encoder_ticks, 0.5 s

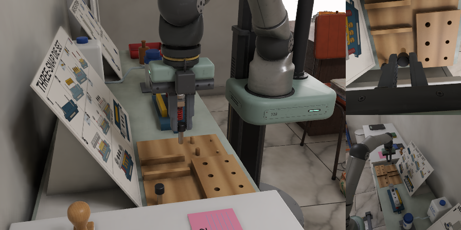R joints 45 36 8 73 -5 71 142, 504 -395 110, 1 0 -100, 0 100 0, 17. Torso joints 406. Camera 1103 -512 421, -89 15 -43, 17 98 -1
2564,2460,2138,2876,1993,2853,3669,17,406

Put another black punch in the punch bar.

2641,2293,2111,3128,2024,2769,3570,0,406
